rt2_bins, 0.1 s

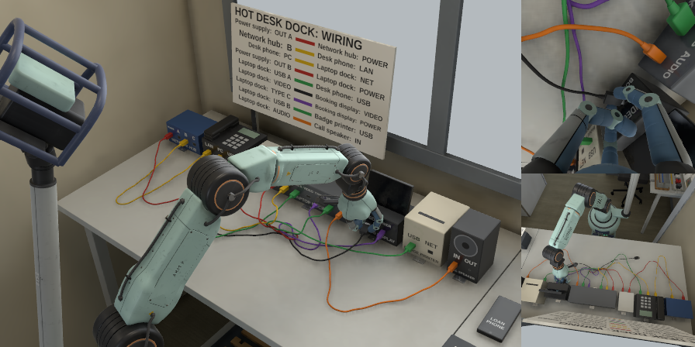R 618 -157 41, 25 2 -97, 97 0 25, 30, tips 0 28 102, 13 11 147, -18 17 148. Base. Camera -504 -884 1179, 59 56 -58, 65 -76 -7

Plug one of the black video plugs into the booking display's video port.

0 128 129 128 128 128 123 228 128 128 128 128 128 128 128 128 128 128 128 128
